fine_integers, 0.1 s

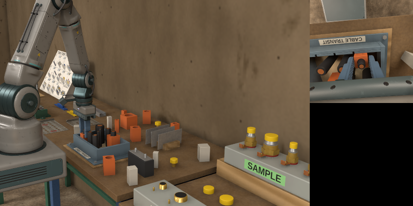R 358 152 73, 0 0 -100, -2 100 0, 33. Base. Camera -294 -1347 629, 53 81 -26, 84 -55 1
35770,15218,7275,306,-31391,4,3334,0,0,0

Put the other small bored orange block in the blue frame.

35785,15217,8029,312,-31373,7,3356,-1,0,6
